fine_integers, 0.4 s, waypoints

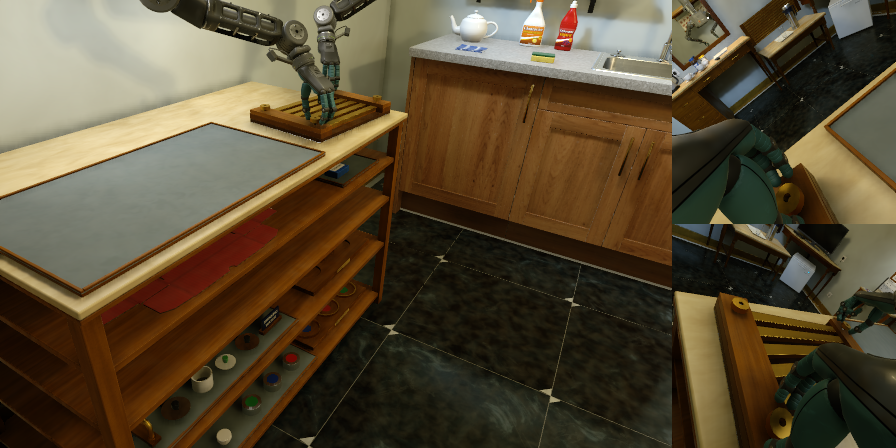R 266 -180 884, 2 0 -100, -90 44 -1, 38, tips 15 20 124, 24 73 125, 6 75 125, -10 41 62. L -18 80 884, 0 0 -100, 96 30 0, 39, tips 15 -20 124, 24 -74 125, 6 -73 125, -10 -41 62. Base. Camera -1090 826 1295, 68 -53 -50, -59 -80 5
26614,-18010,88437,-16518,26548,-117,3841,1486,2046,12414,2395,7318,12526,647,7455,12523,-985,4117,6226,-1817,7982,88447,-18615,-25243,-2,3896,1486,-1987,12438,2399,-7435,12533,604,-7332,12515,-980,-4056,6227,0,0,0

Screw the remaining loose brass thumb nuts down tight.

26764,-17944,88469,-26064,17368,-198,3843,1503,2026,12416,2393,7313,12524,646,7328,12521,-990,4070,6576,-1743,7947,88422,-6590,-30609,-26,3845,1464,-2013,12438,2415,-7399,12529,602,-7344,12511,-980,-4003,6621,6,2,2
